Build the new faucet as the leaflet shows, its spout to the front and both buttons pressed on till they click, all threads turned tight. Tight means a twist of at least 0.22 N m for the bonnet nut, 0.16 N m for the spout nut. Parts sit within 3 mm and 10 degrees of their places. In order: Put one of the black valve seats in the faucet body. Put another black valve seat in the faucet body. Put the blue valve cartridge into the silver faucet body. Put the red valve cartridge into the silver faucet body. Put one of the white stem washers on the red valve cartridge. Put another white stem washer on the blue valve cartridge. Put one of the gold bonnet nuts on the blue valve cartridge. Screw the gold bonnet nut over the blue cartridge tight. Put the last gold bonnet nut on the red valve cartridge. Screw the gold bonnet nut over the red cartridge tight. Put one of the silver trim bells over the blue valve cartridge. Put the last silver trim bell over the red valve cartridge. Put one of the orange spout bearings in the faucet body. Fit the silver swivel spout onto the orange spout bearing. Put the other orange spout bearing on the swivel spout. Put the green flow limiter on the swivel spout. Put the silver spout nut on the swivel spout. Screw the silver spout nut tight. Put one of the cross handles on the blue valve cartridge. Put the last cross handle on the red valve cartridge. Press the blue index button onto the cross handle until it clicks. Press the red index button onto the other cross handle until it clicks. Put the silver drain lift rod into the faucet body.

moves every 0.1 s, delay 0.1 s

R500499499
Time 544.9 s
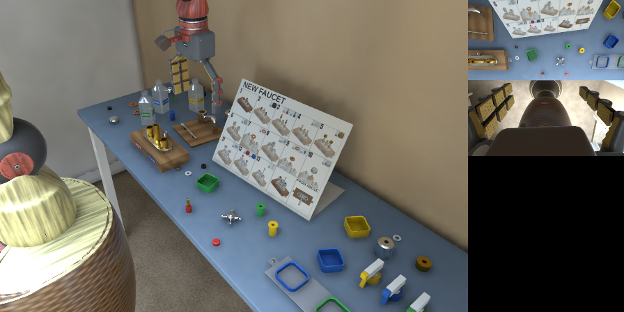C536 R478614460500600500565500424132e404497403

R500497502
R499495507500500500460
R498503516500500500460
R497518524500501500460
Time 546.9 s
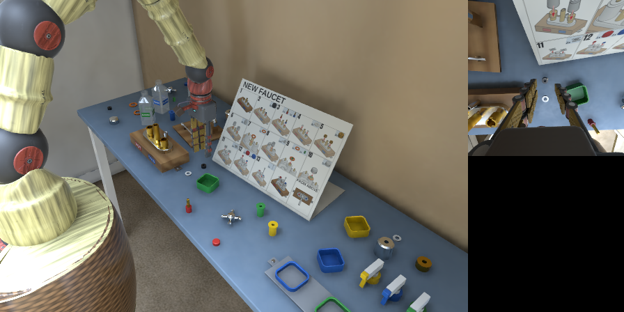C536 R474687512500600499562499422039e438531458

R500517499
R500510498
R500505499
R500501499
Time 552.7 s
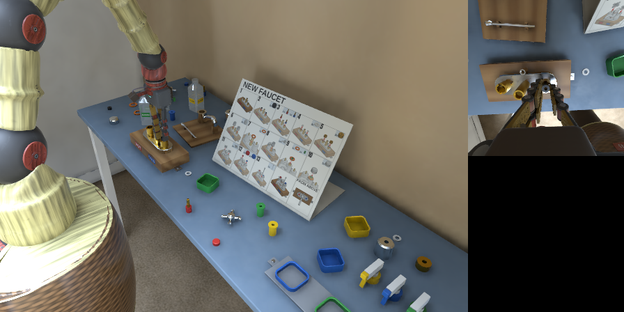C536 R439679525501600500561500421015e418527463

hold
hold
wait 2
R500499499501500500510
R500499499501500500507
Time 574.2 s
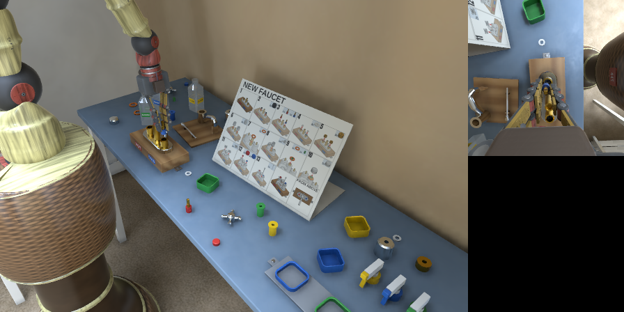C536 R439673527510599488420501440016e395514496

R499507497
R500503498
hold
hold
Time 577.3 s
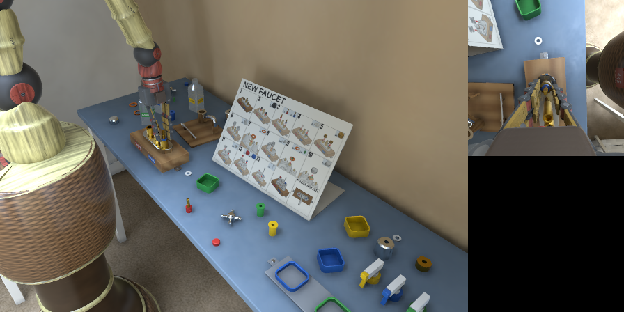C536 R440680525508599489419500442023e400518498

R500486497
R503475492
R506467482501501500500
R512468469502501501516
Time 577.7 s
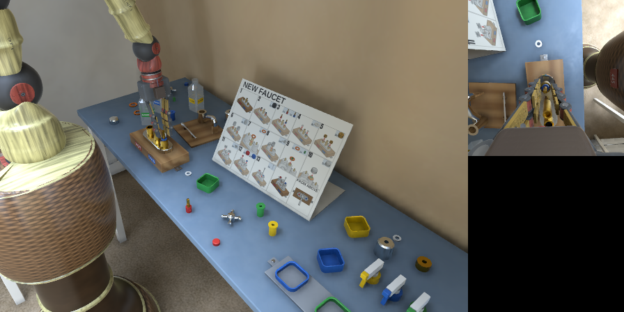C536 R440674524508599489419501442023e397515495

R517478456502501502500
R521491448502501502500
R522500446502501502500
R521506447501501502500
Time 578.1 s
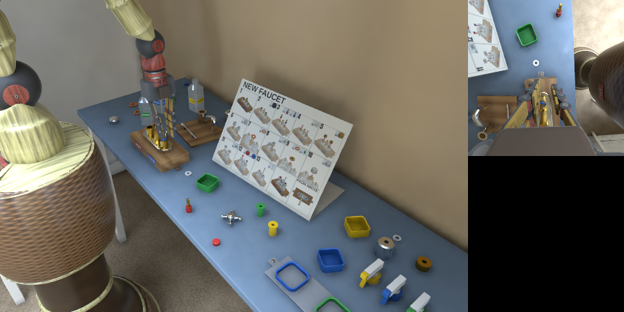C536 R447666506506600493418501443023e394509483

R521510447501501502500
R521512447501501501500
R521512447501501501500
R521512447501501501500
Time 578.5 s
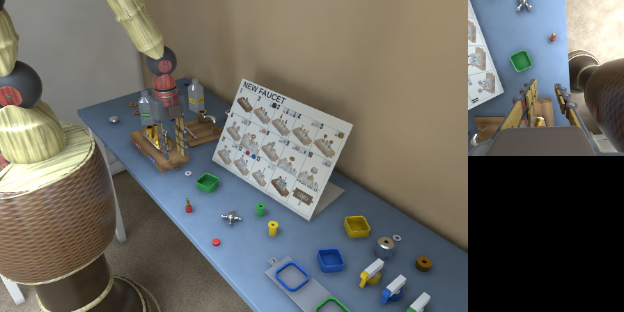C536 R456671485503600497417501444039e402511475

R520513447501501501500
R519516451501501501500
R516518458501500501500
R512519469
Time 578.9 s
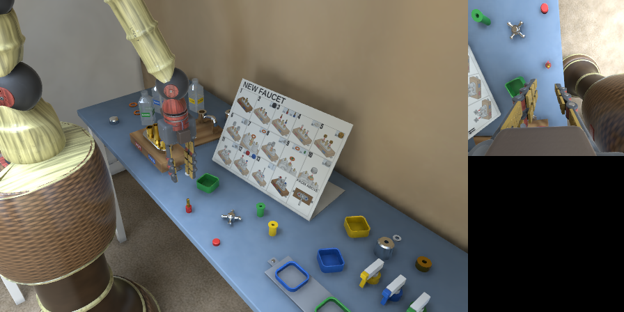C536 R464677465501600500416500445039e412515465

R507517481500500500500
R503514491
R500510497
R499506500
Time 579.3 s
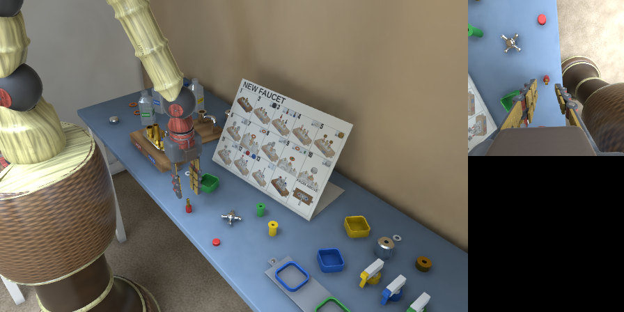C536 R467683458500600501416500445039e420520460

hold
hold
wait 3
R498498501
hold
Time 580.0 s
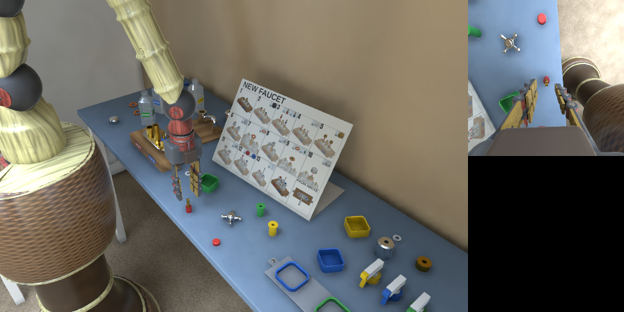C536 R467685458500600500416500445039e421521460

hold
hold
R499506498500501500489
R499513497
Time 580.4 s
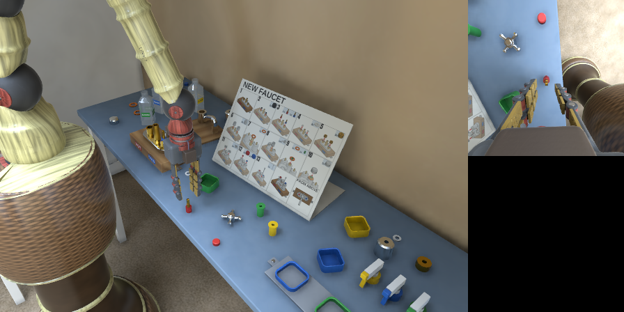C536 R467685458500600500416500445039e421521460

R499520497
R499521499
R498520500
R498515500
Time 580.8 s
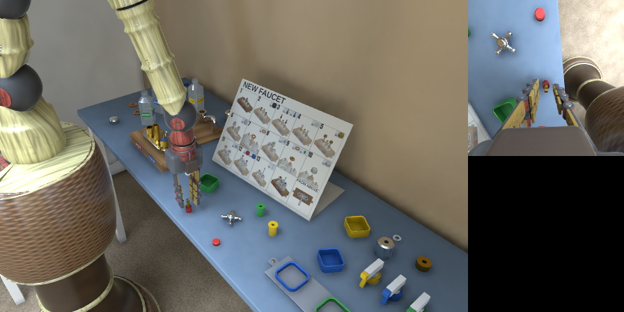C536 R467693457499600500416500446028e427526459

R498508500
hold
hold
R499498500500500500482
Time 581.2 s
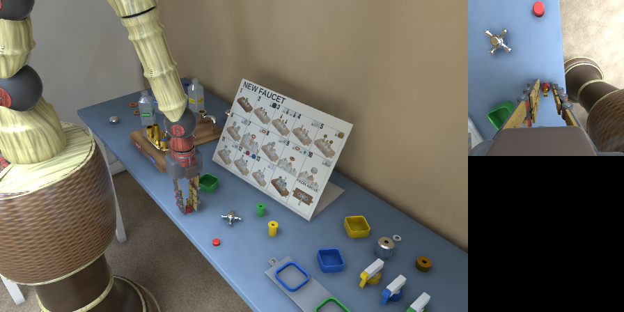C536 R467697457500600500416500446028e430529459

hold
hold
hold
hold
hold
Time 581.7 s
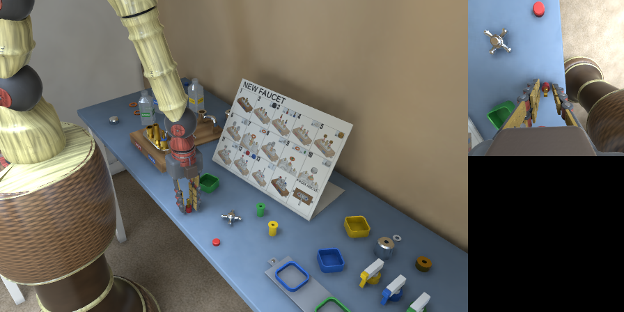C536 R467697457500600500416500446026e430529459

hold
hold
hold
hold
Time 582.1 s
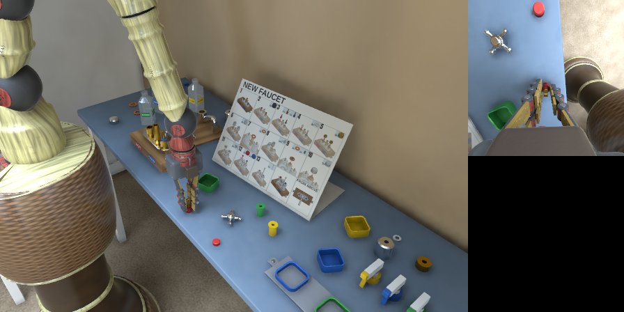C536 R467697457500600500416500446016e430529459

R499497500
R498489501
R497479504500498500500
R494469510500492500500
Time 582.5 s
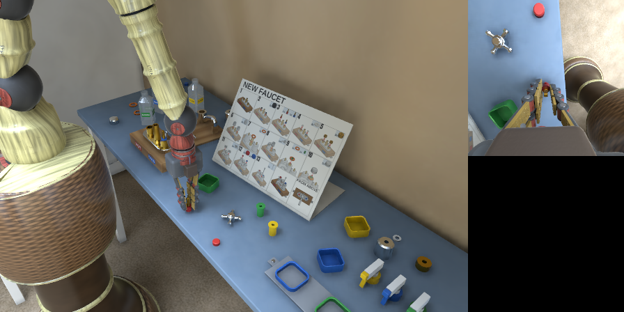C536 R467694457500600500416500446016e429528459

R490465518500485500500
R487466526500481500500
R483471531500480500500
R482477534500480501500
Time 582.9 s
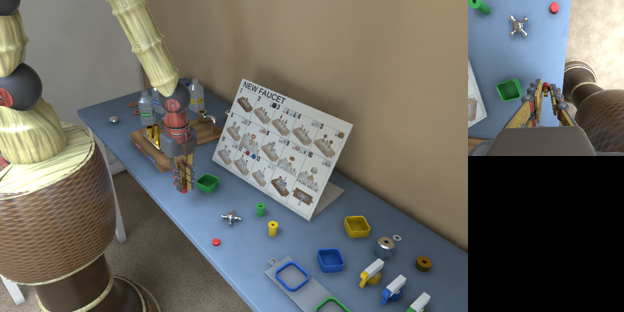C536 R463682465500600499429500430016e418519464

R481481536501479501500
R481484538501479501500
R480486539501480500500
R480487539501480500500
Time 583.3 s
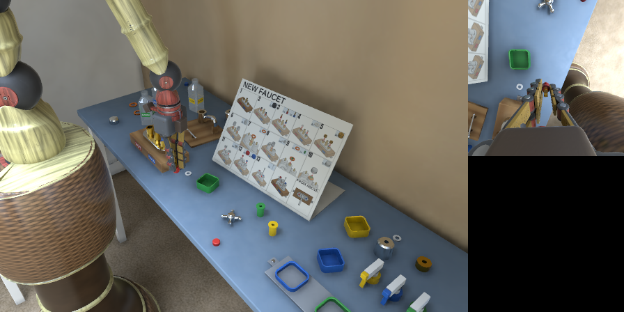C536 R456674480500600499451499413016e408513471

R479487539501480501500
R480487539501479501500
R480488539501479501500
R480488539501480501500
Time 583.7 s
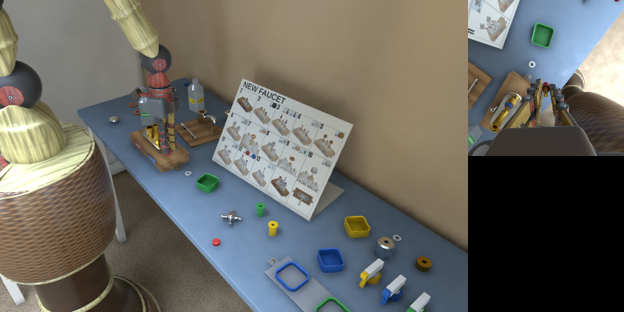C536 R448670496501600499478499403016e400510477

R480488539501480501500
R481488539501480501500
R481488539502479500500
R481488539502479500500
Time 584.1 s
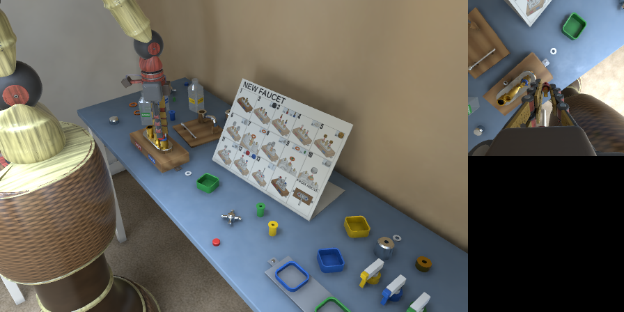C536 R440665512500600499505499400016e393508481

R480489539501480501500
R480492539500480501500
R481496540501480501500
R481502540501479501500
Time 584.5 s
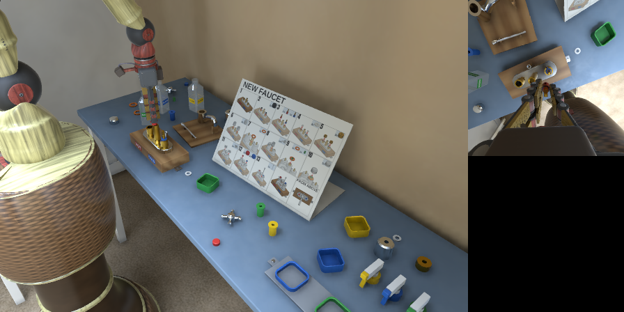C536 R433662528501600499533499406016e388507486

R481507538501480501500
R484517532501481501500
R487524525502484501500
R493525514501490501500
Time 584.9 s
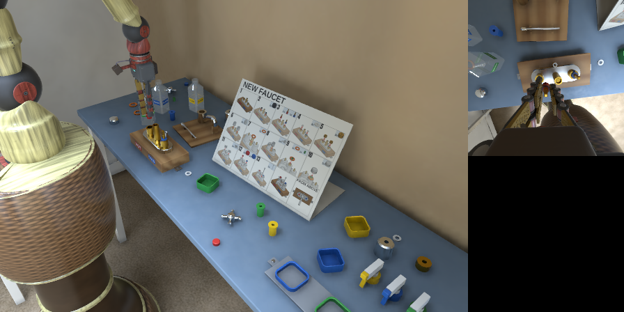C536 R426666542500600499557499418016e389509495

R497521506501496500500
R499514501
R499509498
hold
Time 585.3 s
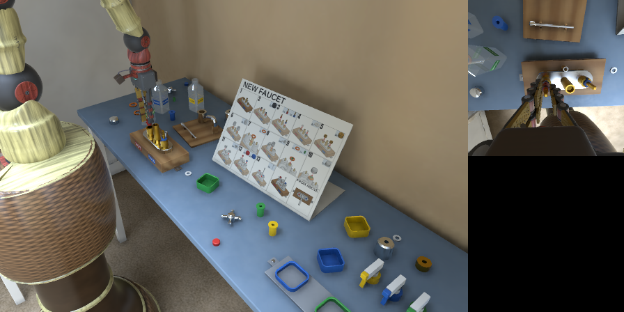C536 R424675545500600500562500422016e393514502

hold
hold
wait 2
R501499499
R501499498
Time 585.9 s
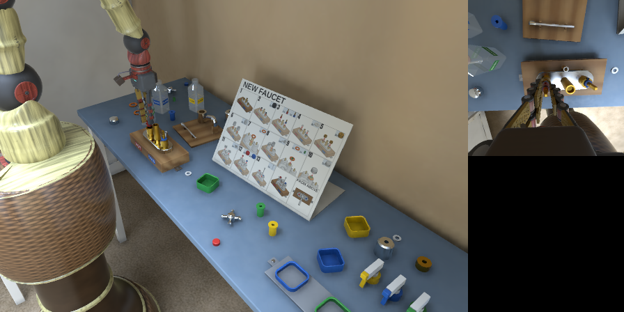C536 R424675545500600500562500421016e393515503

hold
hold
hold
R500501499
R500503499499500500500
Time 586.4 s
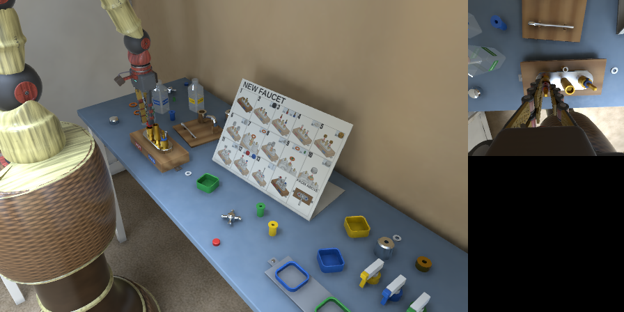C536 R424675545500600500562500421016e393515503

R500503499
R500501499
R500501498
R500501498
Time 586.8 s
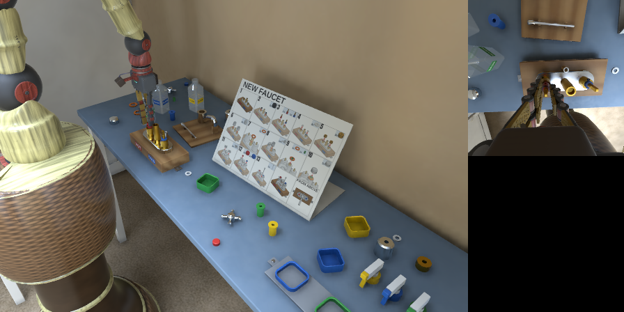C536 R424677545500600499562499421016e394516504

hold
hold
hold
hold
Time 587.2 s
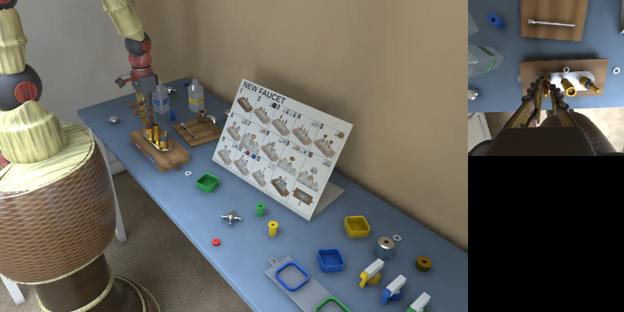C536 R424678545500600499562499421016e395516505

R500501499
R500503499
R500505499
R500504498
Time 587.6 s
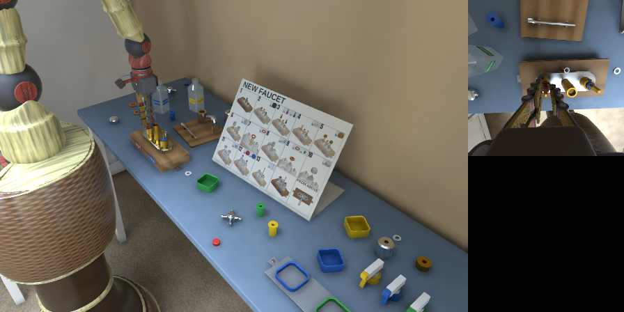C536 R424679545500600499562499421016e395517505

R500503498
hold
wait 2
R500499498500501500510
R500499498500500500507
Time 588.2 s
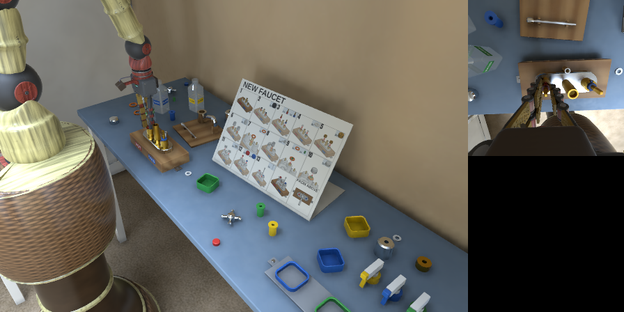C536 R424680545500600499562499421016e396518506

R500499499500500500500
hold
hold
hold
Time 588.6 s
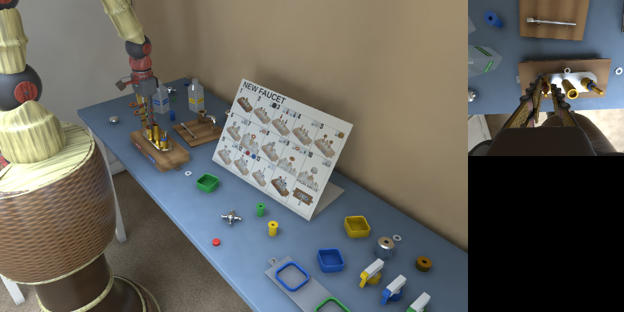C536 R425680545500600499562499421023e396518506

R500494499
R500484498
R505471496
R512460494
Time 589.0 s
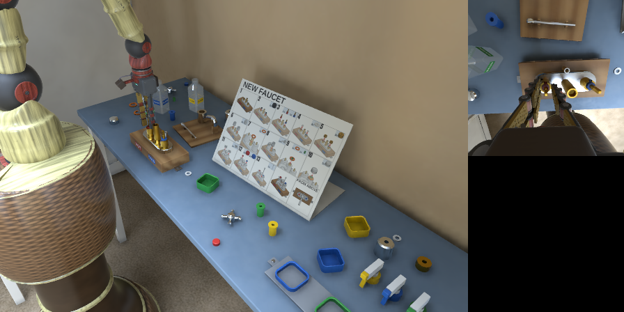C536 R425678545500600499562499421023e395517505

R526461490500499500520
R540472485
R550489482
R555503481500500500500
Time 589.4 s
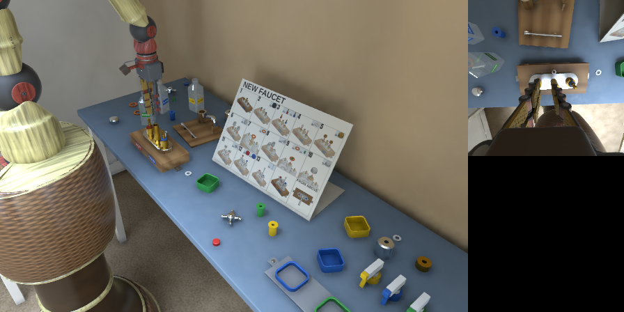C536 R433664542500600499563500422023e393510495

R551514481500499500500
R542521483
R528523488
R515521493
